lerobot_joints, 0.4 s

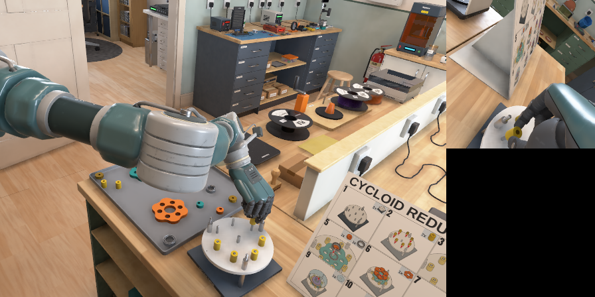R joints 93 69 -114 102 -126 93 -52, 481 -446 120, 1 -4 -100, 1 -100 4, 3, tips 15 34 124, 16 59 125, 7 45 63, -10 43 56, -22 42 51. Torso joints 775. Base. Camera -46 -775 659, 65 56 -51, 70 -70 12
{"j1.pos": 93.3, "j2.pos": 69.1, "j3.pos": -113.7, "j4.pos": 101.7, "j5.pos": -126.0, "j6.pos": 92.6, "j7.pos": -52.2, "grip.pos": 3, "thumb_x.pos": 15.3, "thumb_y.pos": 33.7, "thumb_z.pos": 123.6, "index_x.pos": 15.7, "index_y.pos": 58.7, "index_z.pos": 125.2, "middle_x.pos": 6.9, "middle_y.pos": 45.3, "middle_z.pos": 62.8, "ring_x.pos": -10.0, "ring_y.pos": 42.5, "ring_z.pos": 56.0, "little_x.pos": -21.9, "little_y.pos": 41.7, "little_z.pos": 50.7, "t1.pos": 774.6, "forward.pos": 0.0, "left.pos": 0.0, "turn_left.pos": 0.0}

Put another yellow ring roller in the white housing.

{"j1.pos": 92.5, "j2.pos": 68.8, "j3.pos": -113.9, "j4.pos": 101.3, "j5.pos": -126.3, "j6.pos": 91.8, "j7.pos": -51.7, "grip.pos": 0, "thumb_x.pos": 15.9, "thumb_y.pos": 46.3, "thumb_z.pos": 119.6, "index_x.pos": 17.6, "index_y.pos": 46.1, "index_z.pos": 120.8, "middle_x.pos": 6.9, "middle_y.pos": 45.4, "middle_z.pos": 62.8, "ring_x.pos": -10.1, "ring_y.pos": 42.7, "ring_z.pos": 55.8, "little_x.pos": -21.5, "little_y.pos": 41.7, "little_z.pos": 50.6, "t1.pos": 774.6, "forward.pos": 0.0, "left.pos": 0.0, "turn_left.pos": 0.0}
